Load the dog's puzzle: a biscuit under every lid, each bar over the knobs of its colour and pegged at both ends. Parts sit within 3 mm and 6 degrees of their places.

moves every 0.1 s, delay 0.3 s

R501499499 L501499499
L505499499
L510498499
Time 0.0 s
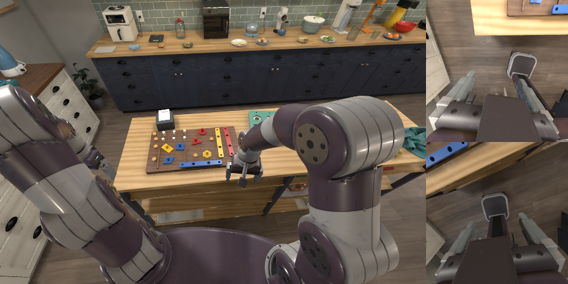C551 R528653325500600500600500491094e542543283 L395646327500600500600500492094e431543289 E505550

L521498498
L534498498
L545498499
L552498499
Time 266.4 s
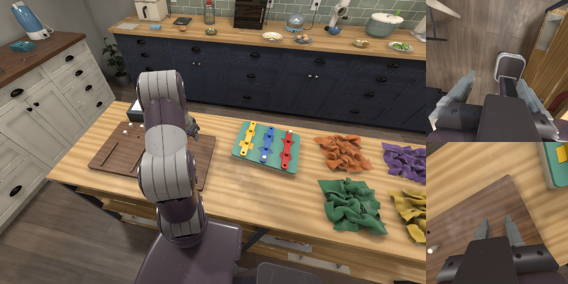C552 R471663384515595527589500454036e471557323 L397646191500600500520500598094e443538189 E422551

R445499513502485500500
R445500513502485500500
R444500513502485501500
R444499512502485501500
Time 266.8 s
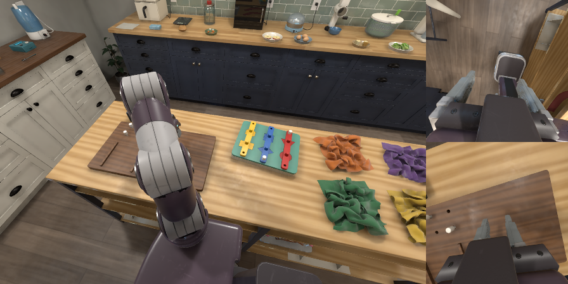C552 R448662390509594532597499474036e461561326 L397646191500600500520500598094e443538189 E422551

R445499512502485501500
R445499512502485501500
R444500512502485501500
R445501512502485501500
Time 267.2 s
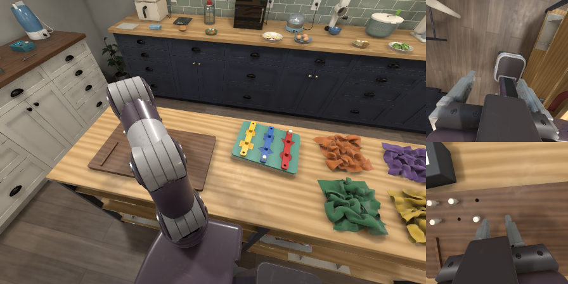C552 R425663395503593535600499495036e451566329 L397646191500600500520500598094e444538189 E422551

R444502512503485501500
R446503512503485501500
R449505511502486501500
R457508509502488502500
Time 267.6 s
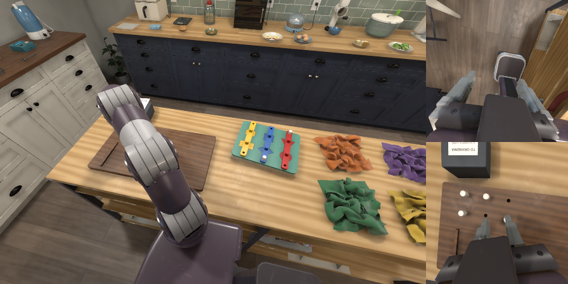C552 R402663400495593537599499516036e441575332 L397646191500600500520500598094e444538189 E422551

R467510507502491502500
R481509504501494501500
R491507501
R497503500
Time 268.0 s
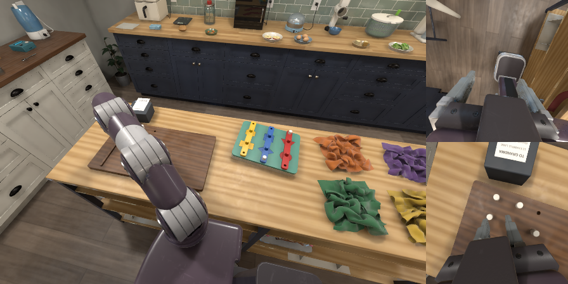C552 R383666404487592538594500533036e433588335 L397646190500600500520500598094e444538189 E422551

R499500499
hold
hold
hold
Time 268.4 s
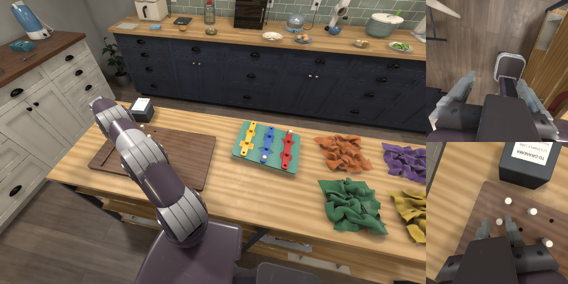C552 R379669405485592537593500537036e432591336 L397646190500600500520500598094e444538189 E422551

hold
R502498499
R503498499
hold
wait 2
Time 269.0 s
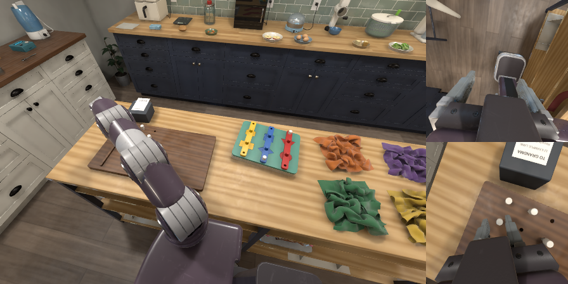C552 R379669405485591538593500537036e432591336 L397646191500600500520500598094e444538189 E422551

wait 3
R501502499
R501506499
R501512499
R502516499501499500500
R502516499
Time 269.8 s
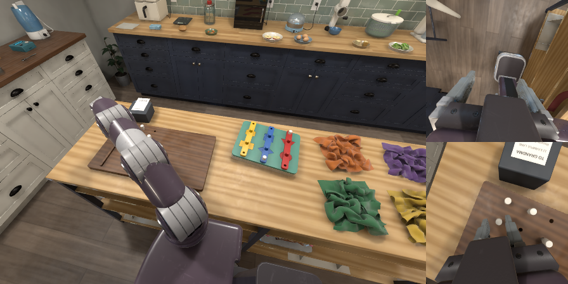C552 R379670405485591538593500537036e432592336 L397646191500600500520500598094e444538189 E422551

R501513499
R500509499
R500505499
hold
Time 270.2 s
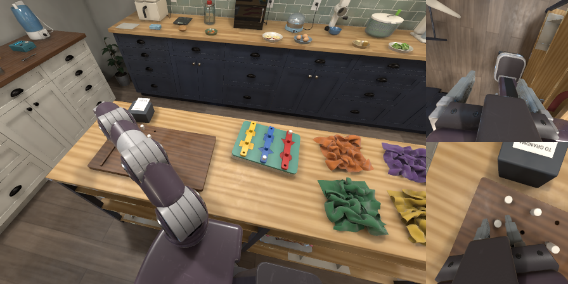C552 R380676405485591538593500537036e431596337 L397646190500600500520500598094e444538189 E422551

R501499499
hold
hold
R501498498500500500473
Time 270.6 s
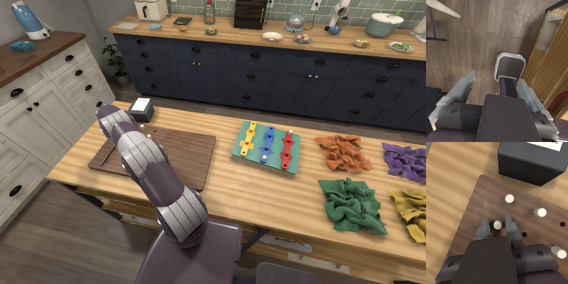C552 R380679405485591538593500537036e431597337 L397646191500600500520500598094e444538189 E422551

hold
hold
hold
hold
hold
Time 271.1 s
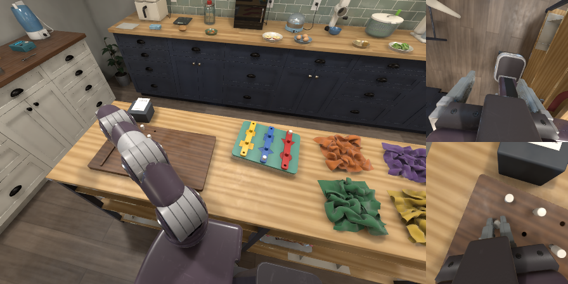C552 R380679405485591538593500537016e431597337 L397646190500600500520500598094e444538189 E422551

R501493499
R501485499
R503472499500501501500
R507463498500503500500
R520458495500507500500
R535461491500511500500
R547468488500516500500
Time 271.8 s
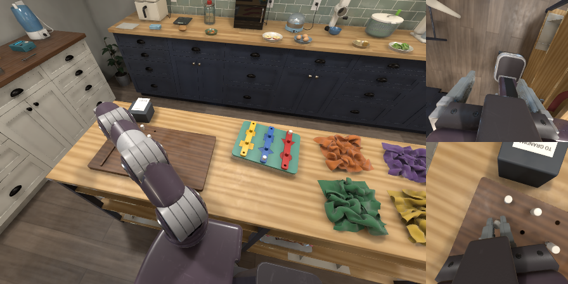C552 R380671405484591538593500537016e433589335 L397646190500600500520500598094e444538189 E422551

R555478487499519499500
R558486486499520499500
R560491486499520499500
R560495485499520499500
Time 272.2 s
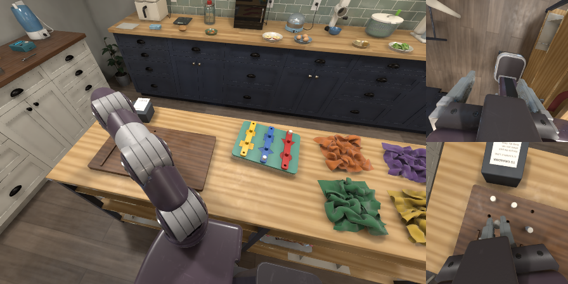C552 R395657402491591541598501520016e441572330 L397646191500600500520500598094e444538189 E422551

R560497485500520499500
R561498485500521499500
R560499485500521500500
R560500484499521500500
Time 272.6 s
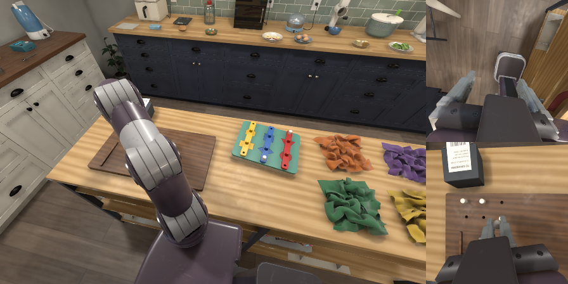C552 R419654396503591541600501492016e452562325 L397646191500600500520500598094e444538189 E422551

R560500484499520499500
R561500484499520499500
R560499484500521499500
R559499484500521499500
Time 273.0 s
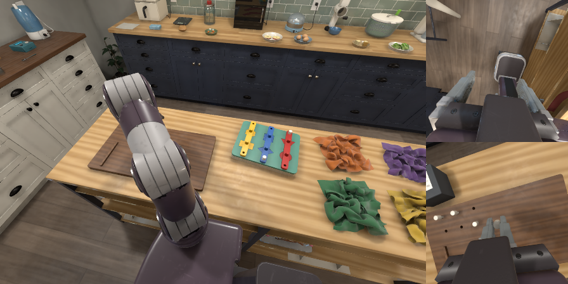C552 R443654391514591539593501464016e461557320 L397646191500600500520500598094e443538189 E422551

R560499484500521499500
R560500484500520499500
R560500484500520499500
R560499483499521499500
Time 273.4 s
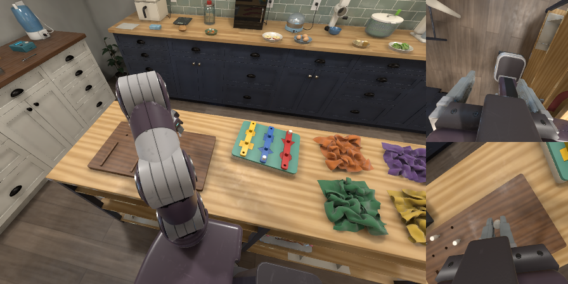C552 R467654385524591533579501439016e470554317 L397646191500600500520500598094e443538189 E422551

R560499483499521499500
R559499483500521499500
R558500483500520499500
R558500483500520499500
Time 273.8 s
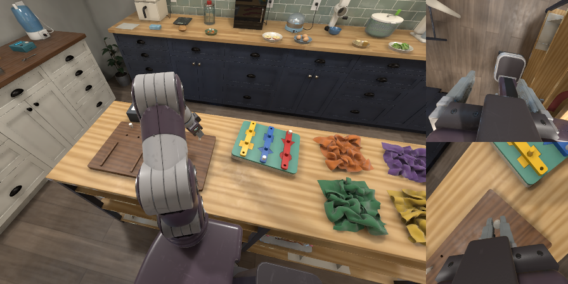C552 R491654379532591524559501419016e479553315 L397646191500600500520500598094e443538189 E422551

R559499484500521499500
R559499483500521499500
R559499483500521499500
R558499483500520499500
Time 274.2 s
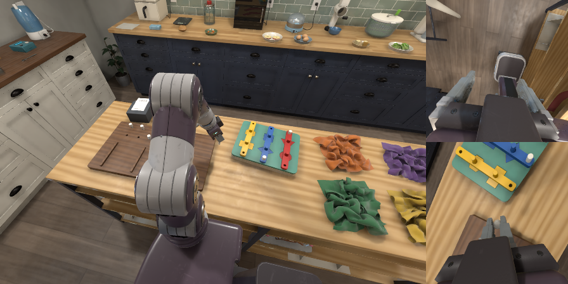C552 R514654372538591514533501406016e487554315 L397646191500600500520500598094e443538189 E422551

R557499483499520499500
R557500483499520499500
R558501483500520499500
R557501483500520499500
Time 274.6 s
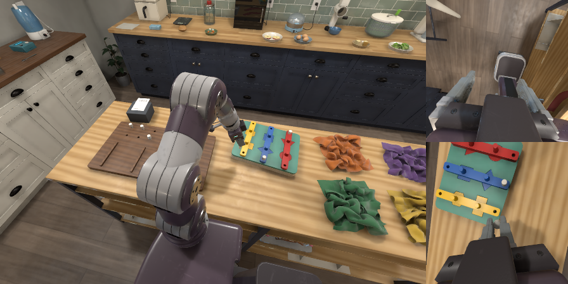C552 R538654366540592503505501400016e497556317 L397646191500600500520500598094e443538189 E422551

R557503482500521499500
R556506483500520499500
R553510484500519499500
R545515486500516499500
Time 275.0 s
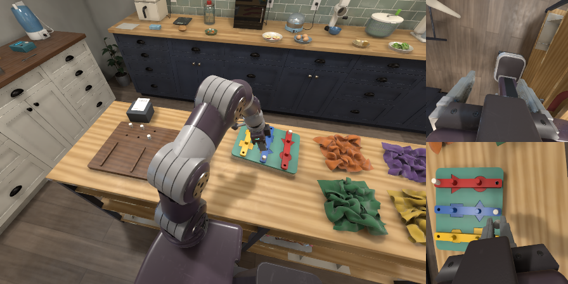C552 R561654360539592491476500403016e510561320 L397646191500600500520500598094e443538189 E422551

R535519488500513498500
R521518492500508498500
R509513496
R502506499
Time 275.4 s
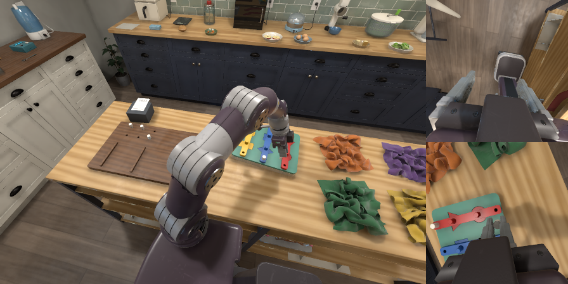C552 R581659354535592481453500412016e522571323 L396646191500600500520500598094e443538189 E422551

R500502499500500500500
hold
hold
hold
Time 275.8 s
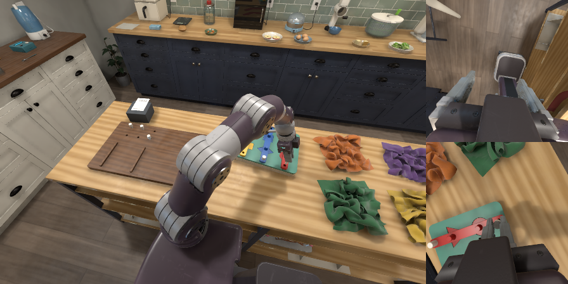C552 R585664353536591479449501414016e525574324 L397646191500600500520500598094e443538189 E422551

hold
R498499499
R497499499
hold
hold
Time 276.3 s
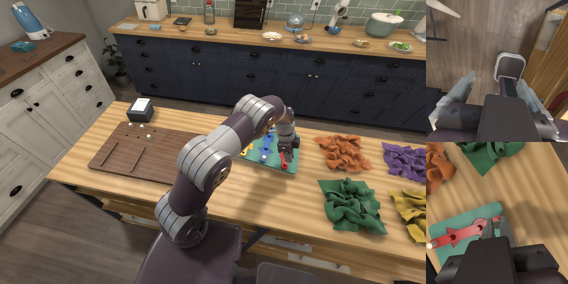C552 R585665353535591479449500414016e525574324 L397646191500600500520500598094e443538189 E422551

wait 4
R499500499
R499501499
R499503499
R499504500
R499504500
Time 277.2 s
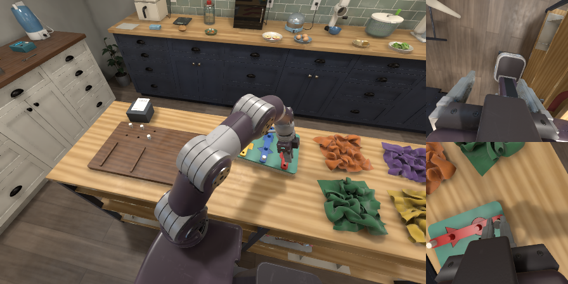C552 R585665353535591479449500414016e524574324 L397646191500600500520500598094e443538189 E422551

R499504499
R499504499
R500504499
R500504499
